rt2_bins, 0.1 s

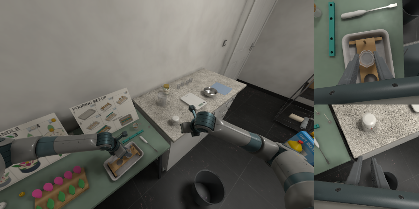R 537 -227 1049, 46 2 -89, 2 -100 -1, 24. L 509 147 906, 21 -25 -94, -78 -63 -1, 39. Base. Head -6 41. Camera 140 -8 1638, 75 -8 -66, -10 -100 0

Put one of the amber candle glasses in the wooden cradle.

0 128 128 128 128 128 128 208 128 128 127 128 127 128 197 128 128 128 128 128
